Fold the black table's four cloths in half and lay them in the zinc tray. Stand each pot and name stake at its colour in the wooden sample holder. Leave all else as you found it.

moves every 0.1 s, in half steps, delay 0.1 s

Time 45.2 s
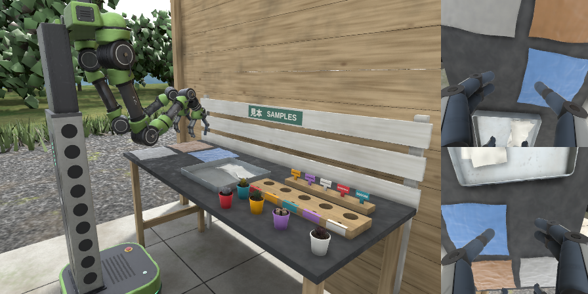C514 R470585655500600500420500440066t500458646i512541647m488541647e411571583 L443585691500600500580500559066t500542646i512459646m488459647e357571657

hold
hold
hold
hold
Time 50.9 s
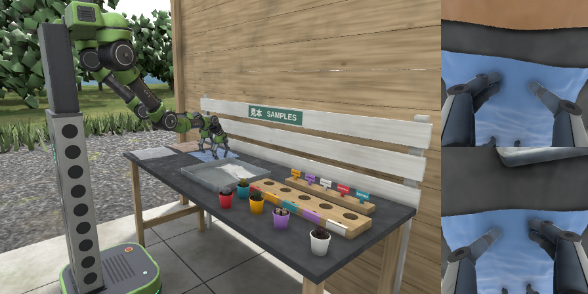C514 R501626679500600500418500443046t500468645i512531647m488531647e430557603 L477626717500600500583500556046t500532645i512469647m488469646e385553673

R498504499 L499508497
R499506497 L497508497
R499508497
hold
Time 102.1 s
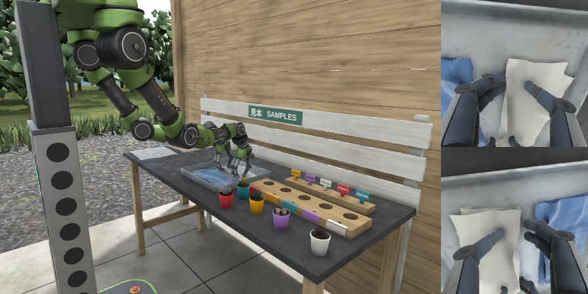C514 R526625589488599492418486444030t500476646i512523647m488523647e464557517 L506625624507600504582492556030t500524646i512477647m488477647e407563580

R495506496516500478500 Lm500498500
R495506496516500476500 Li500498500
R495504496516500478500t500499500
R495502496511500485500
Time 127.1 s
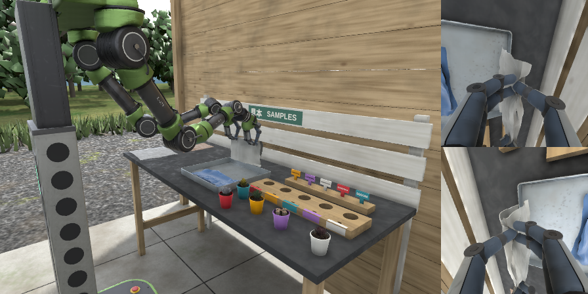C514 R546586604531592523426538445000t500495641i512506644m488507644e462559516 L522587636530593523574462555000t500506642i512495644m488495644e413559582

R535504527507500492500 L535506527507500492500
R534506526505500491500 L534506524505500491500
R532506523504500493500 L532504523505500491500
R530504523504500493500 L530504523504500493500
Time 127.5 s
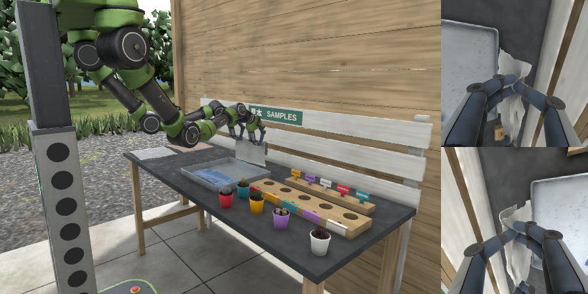C514 R553588609535590526427543447000t500495641i512506644m488507644e466556519 L529588641534590526573457554000t500506642i512495644m488495644e417556584

R529504520504500493500 L527504522504500493500
R523502518 L525502519504500495500
R515502511503500497500 L515502511
hold
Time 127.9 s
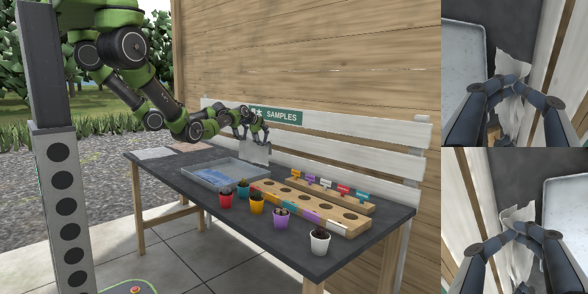C514 R558589613538588528429547447000t500495641i512506644m488507644e469553522 L534589645537588528571453553000t500506642i512495644m488495644e421553586

L500498500503502499500
hold
hold
hold
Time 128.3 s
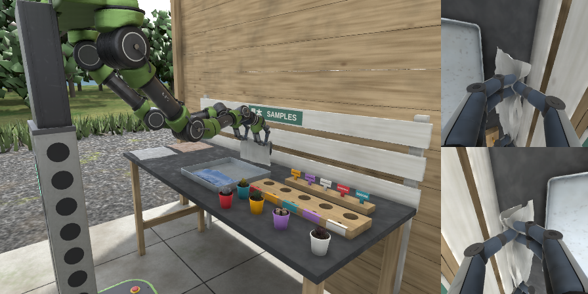C514 R559589614538588529429548448000t500495641i512506644m488507644e469552522 L535589646538588529571452552000t500506642i512495644m488495644e421552587

hold
hold
hold
hold
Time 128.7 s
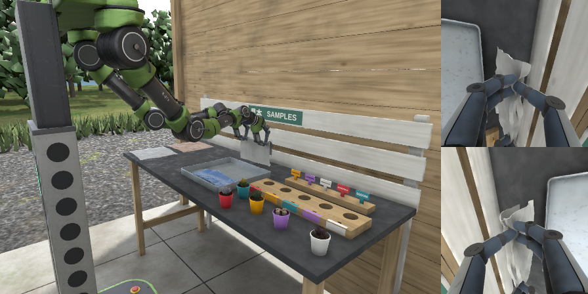C514 R559589614538588529429548448000t500495641i512506644m488507644e469552522 L535589646538588529571452552000t500506642i512495644m488495644e421552587

R499504497 L496504499
R499510497 L496512499
R499516497 L496518499498498499500
R497518497501500498500 L498520499
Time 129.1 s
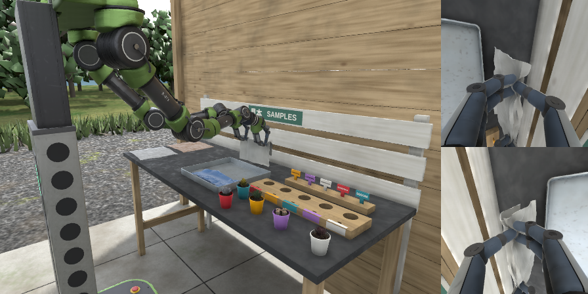C514 R559590614538588529429548448000t500495641i512506644m488507644e469552522 L535590646538588529571452552000t500506642i512495644m488495644e421552587

R497520497 L499520497
R497522497 L497520497
R496524499 L495522496
R497524497 L494522498
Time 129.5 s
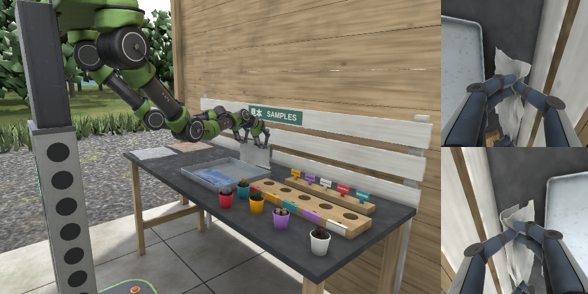C514 R559594613539588529430548448000t500495641i512506644m488507644e469552522 L535594646538588528570452553000t500506642i512495644m488495644e421552587

R495524496 L494524498
R493524496 L495524496
R489518490 L488518492
R482512485 L482512485
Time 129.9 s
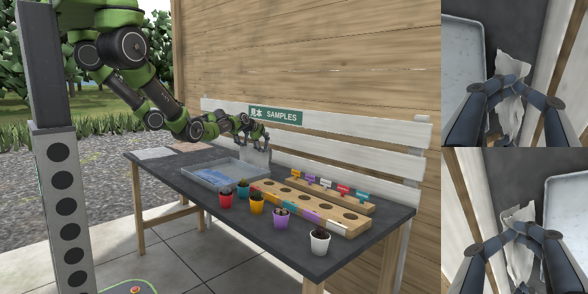C514 R559598613539588529430548448000t500495641i512506644m488507644e469552522 L535598646538588528570452553000t500506642i512495644m488495644e421552587

R477506482 L475506481
R473504480 L473504480
R473506480 L471506480
R473506480 L473506480
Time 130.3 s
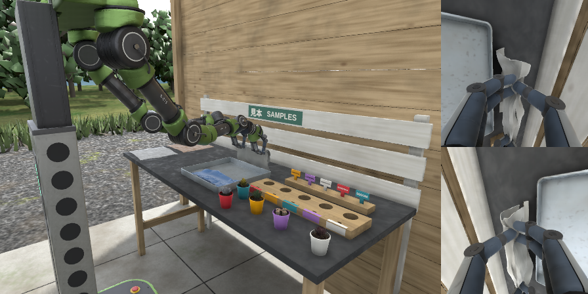C514 R556600611539587529430548448000t500495641i512506644m488507644e466556519 L531600643538588528570452553000t500506642i512495644m488495644e417556585

R473508480 L473508480
R473506478 L473508480
R473508478 L473508480
R472510478 L471508480
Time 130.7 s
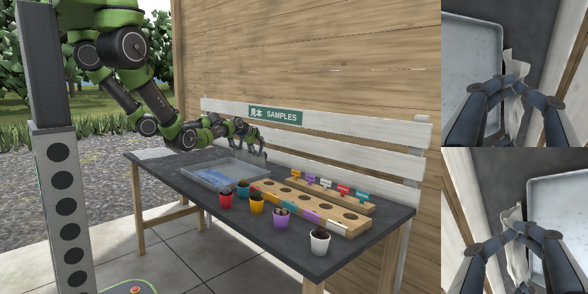C514 R551602608539587529430548448000t500495641i512506644m488507644e462560515 L527602640538588528570452553000t500506642i512495644m488495644e413560582

R472510478 L471510480
R472510478 L471510480
R473510478 L473510480
R473512478 L473512478
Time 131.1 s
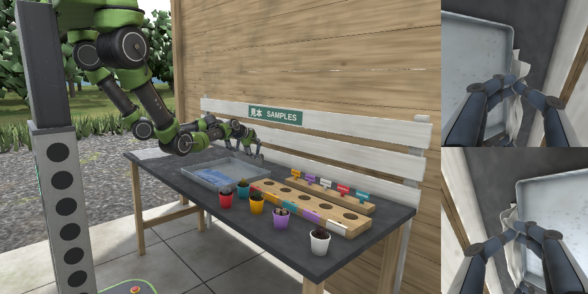C514 R547604604539587529430548448000t500495641i512506644m488507644e458563511 L522604637538588528570452553000t500506642i512495644m488495644e408563580

R473514480 L473512478
R475516481 L473516480501500498500
R474518483501500498500 L475516481
R475518481 L475520481
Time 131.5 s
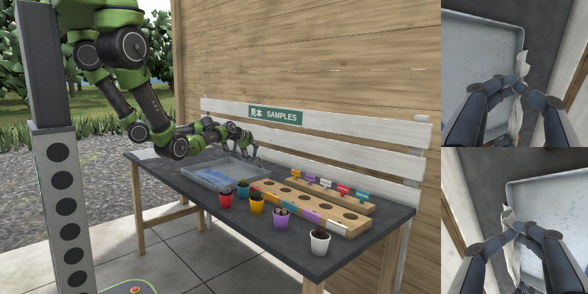C514 R542606601539587529430548448000t500495641i512506644m488507644e455566507 L518606633539588529570452553000t500506642i512495644m488495644e403566577

R476518484 L477520482503500499500
R477520482501500498500 L476520484
R478518484 L478518484
R477520482 L478518484501500498500
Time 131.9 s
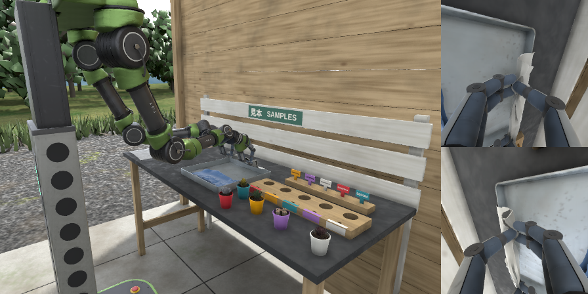C514 R539610598540587529430549448000t500495641i512506644m488507644e451568504 L514610630539587529570451552000t500506642i512495644m488495644e399568575

R478520484503500499500 L478520484
R478520482 L478522484501500496500
R480520485503500497500 L480520485
R482518485 L480520485503500497500
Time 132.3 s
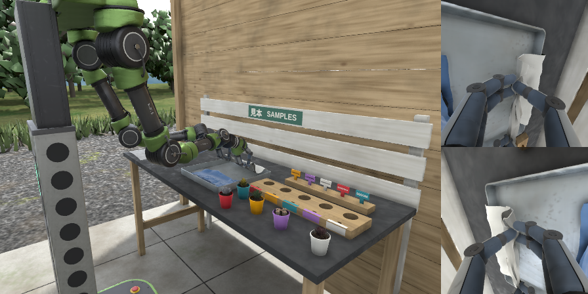C514 R535613595540587530430550449000t500495641i512506644m488507644e448570500 L511613628540587530569450552000t500506642i512495644m488495644e394570573

R482520485501500496500 L480518485
R482518485 L482518485
R481518487 L481518487501500498500
R481516487501500498500 L481516487
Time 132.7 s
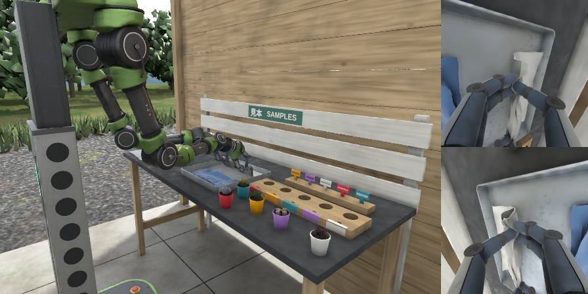C514 R532617593542585531431552449000t500495641i512506644m488507644e446571497 L508617626541586531569448551000t500506642i512495644m488495644e391572572

R481514487 L481514487
R482514485 L482512485
R482512485 L484512486
R484510486 L483510488
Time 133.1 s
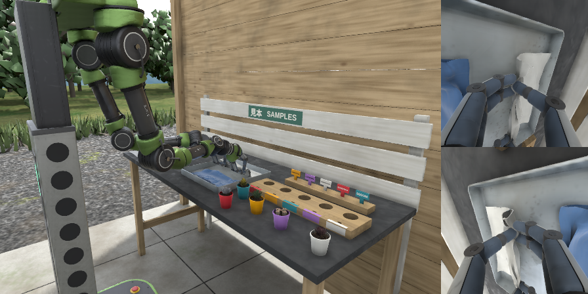C514 R529620591543585531432553449000t500495641i512506644m488507644e443573495 L505620624542585531568448551000t500506642i512495644m488495644e387573570

R485510489 L485510489
R487508489 L484510491
R490506492
L493502496
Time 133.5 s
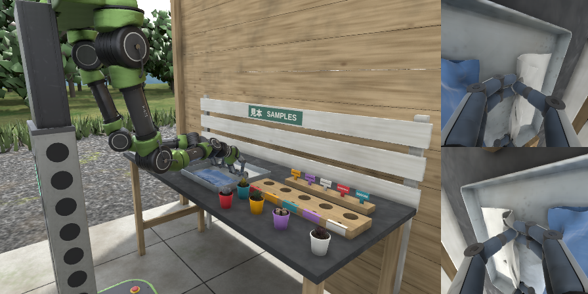C514 R527622589543585531432553449000t500495641i512506644m488507644e442573492 L502622622542585531568448551000t500506642i512495644m488495644e385573569

hold
hold
hold
R505488504499498502500 L505488504499500502500
R510476508496498505500 L510476508497500503500
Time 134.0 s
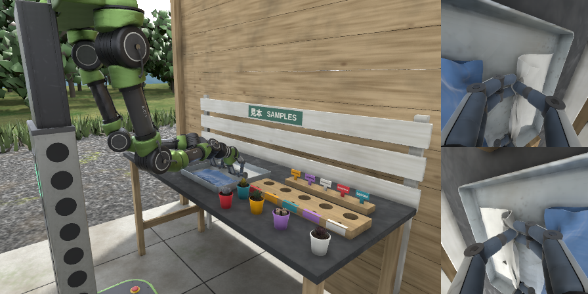C514 R526622589542585531432552449000t500495641i512506644m488507644e441573492 L502622621542585531568448551000t500506642i512495644m488495644e384573569

R515466511496500507500 L517466512496500507500
R519462513495500509500 L519464513496500507500
R518460515495500509500 L520462515495500509500
R520456515493500508500 L520458515495500509500
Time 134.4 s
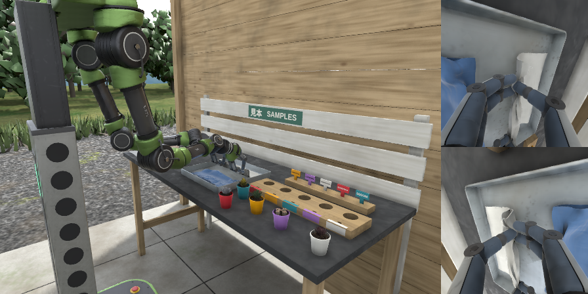C514 R528618590539587529430549448000t500495641i512506644m488507644e444572495 L504618623539587529570451552000t500506642i512495644m488495644e388572570

R516454514492500510500 L517452512492500510500
R513450511492500512500 L514448509492500512500
R510446508491500514500 L510446508489500513500
R509442505489500513500 L508442507489500513500
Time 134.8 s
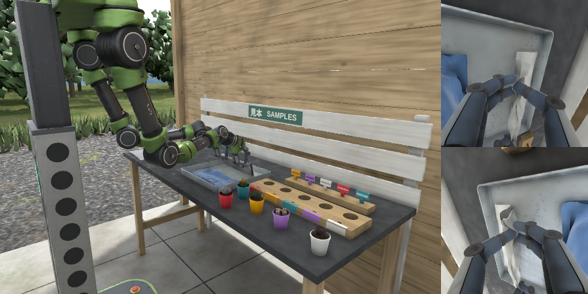C514 R531611593534591526427542446000t500495641i512506644m488507644e448570500 L507611625534591526573457554000t500506642i512495644m488495644e394570573

R509440505489500515500 L508440507489500513500
R508438507489500515500 L509438505489500515500
R508436507489500515500 L508438507489500515500
R506436506489500515500 L507436504488500517500
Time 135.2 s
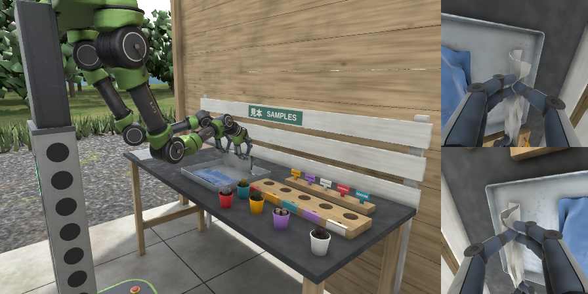C514 R533601594526595520424533444000t500495641i512506644m488507644e453567505 L509601626527594520576467557000t500506642i512495644m488495644e400567576

R502438501489500515500 L501438503489500515500
R495444496489500515500 L495442496489500515500
R478456484489500513500 L480456485491500514500
R463468473492500512500 L463468473492500512500
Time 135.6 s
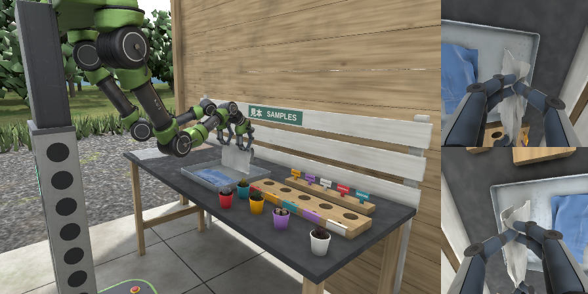C514 R534591594517598513422522442000t500495641i512506644m488507644e458563511 L509591627518598513578478558000t500506642i512495644m488495644e407563579

R451476463492500510500 L451476463492500510500
R446480459492500510500 L446478459492500510500
R446480461492500510500 L446480459492500510500
R446482461492500512500 L446482461492500512500
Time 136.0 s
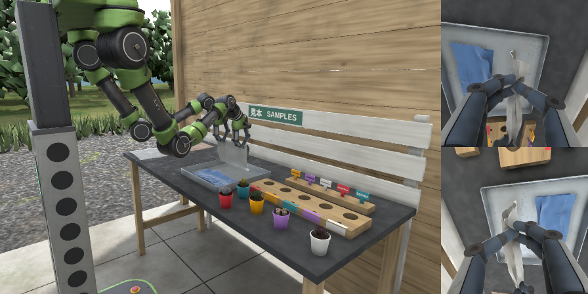C514 R527586589511599509421514441000t500495641i512506644m488507644e457564510 L502586622511599509579486559000t500506642i512495644m488495644e406564578

R448482461492500510500 L446482461492500510500
R446484459493500508500 L446484461492500510500
R444490458494500506500 L444490458
R444492458 L444494458
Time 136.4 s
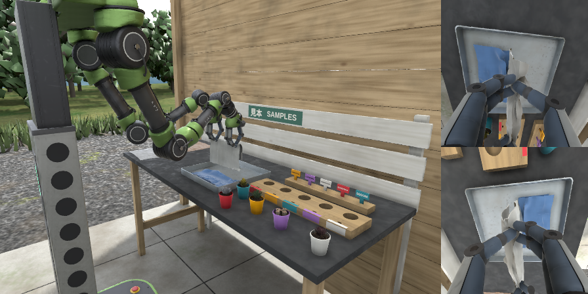C514 R517584583505600505420507440000t500495641i512506644m488507644e453566507 L493584615505600504580493560000t500506642i512495644m488495644e402566576

R444496458497500503500 L444498458499500504500
R444498458 L444498458
R444500458 L446498461
R446500459499500502500 L446500461497500501500
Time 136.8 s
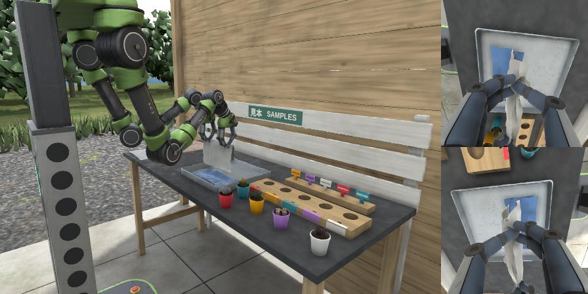C514 R508583576504600503420505440000t500495641i512506644m488507644e448570502 L484583608503600503580495560000t500506642i512495644m488495644e396570573

R446500461499500504500 L446500461
R448498461 L448498461
R449498462 L448498461499500502500
R449498462497500501500 L449498462499500504500
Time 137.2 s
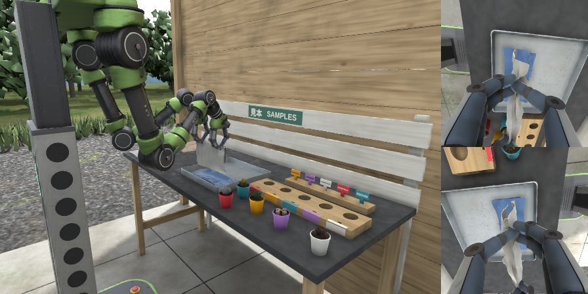C514 R499583569502600502420503440000t500495641i512506644m488507644e443572495 L475583601503600502580496560000t500506642i512495644m488495644e388572569

R451500463 L451500463
R453500465497500501500 L453500465
R454500466 L453500465
R454498466499500502500 L454498466499500502500
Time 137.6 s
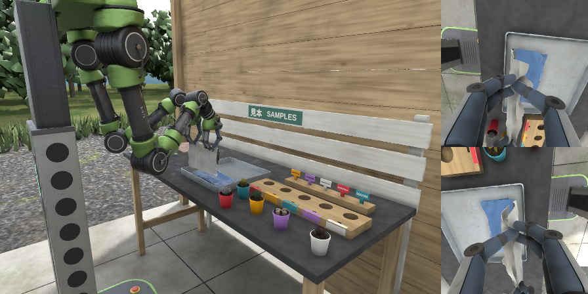C514 R491583563502600501420502440000t500495641i512506644m488507644e438574489 L467583595502600502580498560000t500506642i512495644m488495644e381574567

R456498468499500502500 L456498468
R458500469 L460498470497500501500
R461500470 L461500470497500501500
R463500473499500502500 L463500473
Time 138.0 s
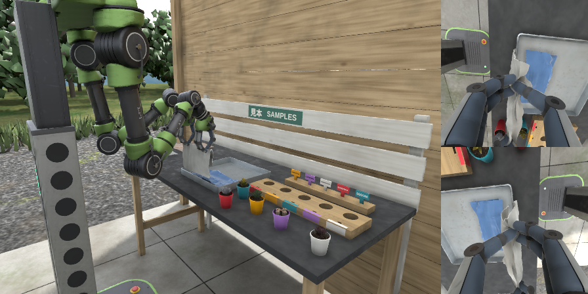C514 R484583557501600501420502440000t500495641i512506644m488507644e434575484 L459583590501600501580498560000t500506642i512495644m488495644e374575565

R465498473 L465500473499500502500
R468498477 L468498477
R478500482497500501500 L478498484499500502500
hold
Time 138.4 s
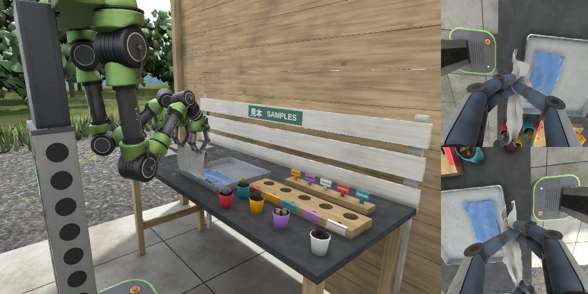C514 R478583553500600501420501440000t500495641i512506644m488507644e431576478 L454583585501600501580499560000t500506642i512495644m488495644e369576563

hold
hold
R498498499
R498498499
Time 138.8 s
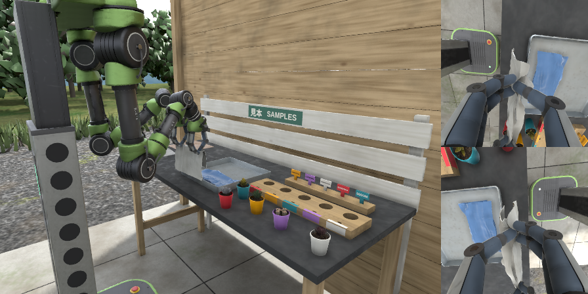C514 R476583552500600500420500440000t500495641i512506644m488507644e431576478 L452583585500600500580500560000t500506642i512495644m488495644e368576563

hold
B500505500
B501514500
B503525500
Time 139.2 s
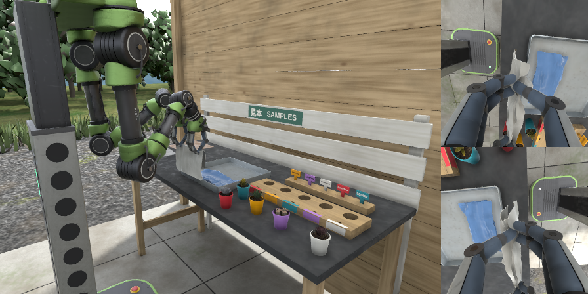C514 R476583552500600500420500440000t500495641i512506644m488507644e430576478 L452583585500600500580500560000t500506642i512495644m488495644e368576564

B504535500
B505544500
L494500504 B505552500
B506559500
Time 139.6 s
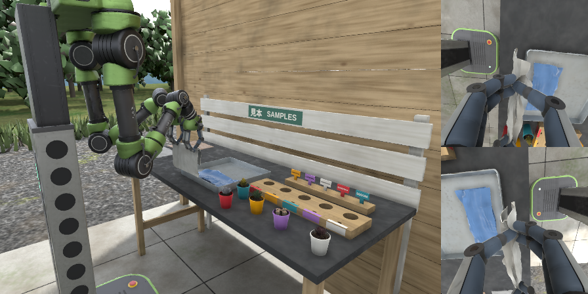C514 R469583564500600500420500440000t500495641i512506644m488507644e424576490 L445583597500600500580500560000t500506642i512495644m488495644e361576576

B506564500
B507566500
B507567500
B507567500
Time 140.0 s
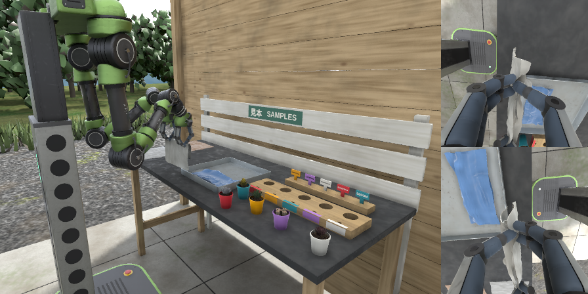C514 R456583587500600500420500440000t500495641i512506644m488507644e410576513 L431583620500600500580500560000t500506642i512495644m488495644e347576598

B506565500
B506561500
B506555500
B505547500
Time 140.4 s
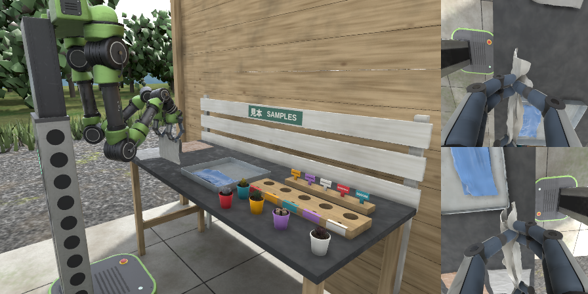C514 R441583612500600500420500440000t500495641i512506644m488507644e396576537 L417583644500600500580500560000t500506642i512495644m488495644e333576622

B504538500
B503529500
B502519500
B501509500
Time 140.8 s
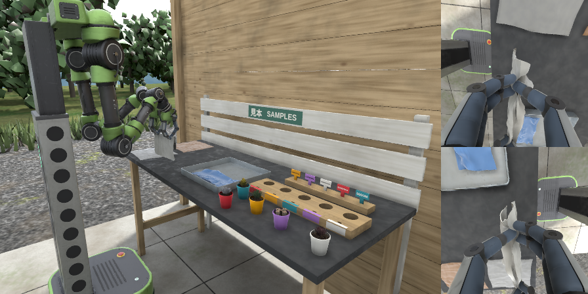C514 R432583627500600500420500440000t500495641i512506644m488507644e387576552 L408583659500600500580500560000t500506642i512495644m488495644e324576637

hold
hold
hold
hold
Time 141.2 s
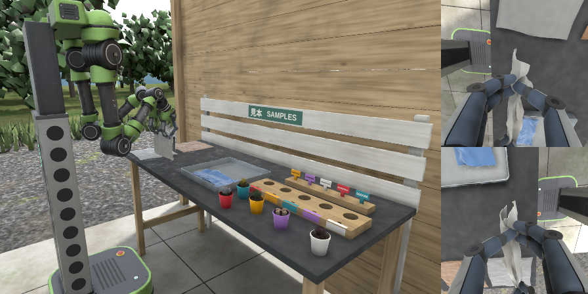C514 R432583628500600500420500440000t500495641i512506644m488507644e386576554 L407583660500600500580500560000t500506642i512495644m488495644e323576639

hold
hold
hold
hold
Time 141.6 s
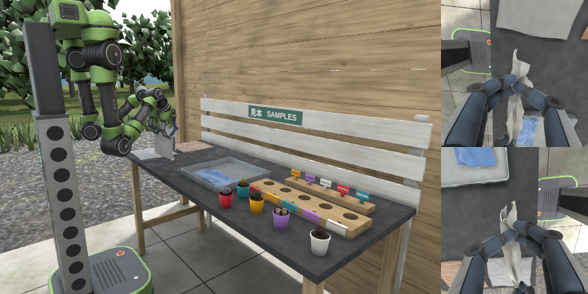C514 R431583628500600500420500440000t500495641i512506644m488507644e386576554 L407583661500600500580500560000t500506642i512495644m488495644e323576639

hold
R499506497 L499506497
R497514497 L497514497
R495520496 L497520497
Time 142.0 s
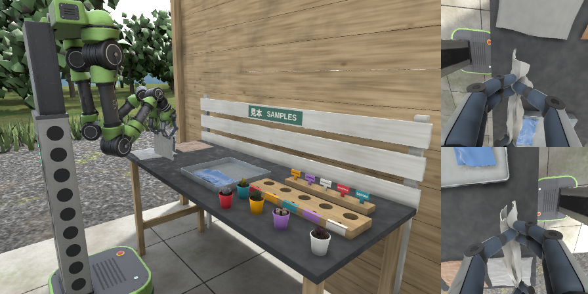C514 R432583628500600500420500440000t500495641i512506644m488507644e386576554 L407583661500600500580500560000t500506642i512495644m488495644e323576639

R496524494 L496524494
R496526494 L496526494
R497526495 L496526494
R496528494 L497528495
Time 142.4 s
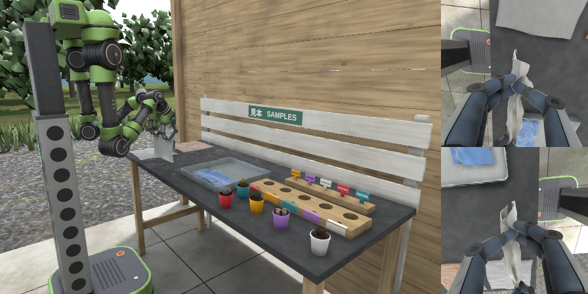C514 R431587628500600500420500440000t500495641i512506644m488507644e384576551 L407587660500600500580500560000t500506642i512495644m488495644e320576639

R497530495 L497528497
R497530495 L497530497
R501528498500500500500 L499530497498502499500
R506528502497500501500 L506528502497502501500
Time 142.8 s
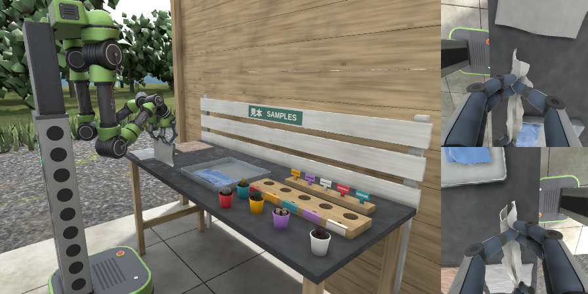C514 R431592627500600500420500440000t500495641i512506644m488507644e383576548 L407592659500600500580500560000t500506642i512495644m488495644e317576638

R514526509497500503500 L512526508497500503500
R519526513 L518524515497500503500
R520526515496500505500 L520526515497500503500
R520526515 L522526516497500503500
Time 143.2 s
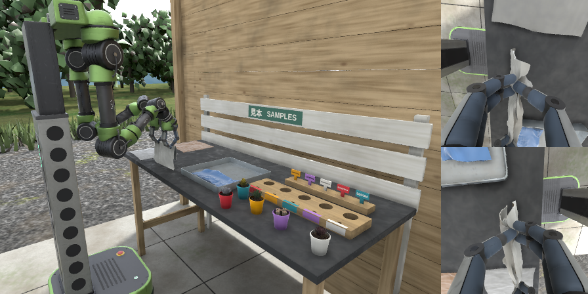C514 R433597628498600498420498440000t500495641i512506644m488507644e383576549 L409597660498600498580502559000t500506642i512495644m488495644e318576638

R520524515496500505500 L520524515496500505500
R522524516496500505500 L522522518496500507500
R523522518495500509500 L523522518495500509500
R527520520495500509500 L527522520495500509500
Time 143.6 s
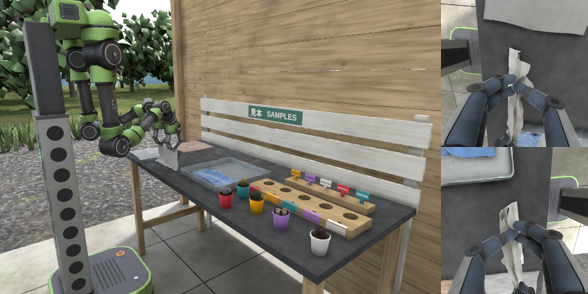C514 R437601631495600496420494440000t500495641i512506644m488507644e385576552 L412601663495600496580506559000t500506642i512495644m488495644e322576639

R529520520492500510500 L529520520493500508500
R527520520492500510500 L528520522492500510500
R527518521492500510500 L527518521492500510500
R527518521492500510500 L527520520492500510500
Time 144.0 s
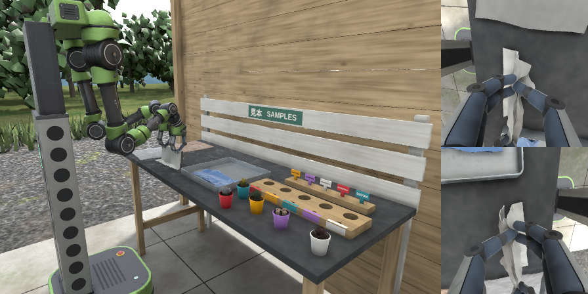C514 R441605634489599492421487441000t500495641i512506644m488507644e390575559 L417605667490599492580513559000t500506642i512495644m488495644e329575641

R528520522492500510500 L527520521492500510500
R529520520492500510500 L527520520492500510500
R529520520492500512500 L529520520492500512500
R527520520492500512500 L527520521492500512500
